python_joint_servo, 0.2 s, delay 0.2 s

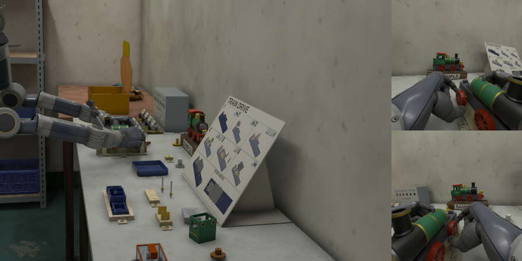R joints 21 21 -44 57 113 -21 -57, 600 -3 53, 27 76 -59, 91 -2 40, 21, tips 15 22 124, 15 71 125, 6 45 63, -10 43 56, -22 42 50. L joints 26 21 -34 56 102 -36 -54, 600 72 53, 24 -77 -59, -91 2 -41, 22, tips 14 -21 124, 15 -72 125, 7 -44 66, -10 -42 58, -22 -41 53. Torso joints 651. Base. Camera 323 -1799 517, 27 94 -22, 96 -27 5
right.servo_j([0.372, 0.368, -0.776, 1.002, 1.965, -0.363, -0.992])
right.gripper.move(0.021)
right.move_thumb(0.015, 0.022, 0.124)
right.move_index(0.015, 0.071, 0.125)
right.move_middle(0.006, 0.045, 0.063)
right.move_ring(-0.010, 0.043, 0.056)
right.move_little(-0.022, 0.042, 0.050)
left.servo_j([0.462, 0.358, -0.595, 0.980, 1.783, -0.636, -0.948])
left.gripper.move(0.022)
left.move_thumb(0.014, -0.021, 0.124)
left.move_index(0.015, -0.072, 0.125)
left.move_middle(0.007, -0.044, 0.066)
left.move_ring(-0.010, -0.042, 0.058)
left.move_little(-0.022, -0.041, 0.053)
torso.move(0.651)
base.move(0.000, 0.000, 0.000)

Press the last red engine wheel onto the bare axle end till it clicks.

right.servo_j([0.372, 0.368, -0.776, 1.002, 1.965, -0.363, -0.993])
right.gripper.move(0.006)
right.move_thumb(0.016, 0.033, 0.122)
right.move_index(0.016, 0.060, 0.123)
right.move_middle(0.006, 0.044, 0.063)
right.move_little(-0.021, 0.041, 0.051)
left.servo_j([0.453, 0.357, -0.595, 0.980, 1.786, -0.628, -0.949])
left.gripper.move(0.007)
left.move_thumb(0.015, -0.028, 0.123)
left.move_index(0.015, -0.067, 0.124)
left.move_little(-0.021, -0.041, 0.054)
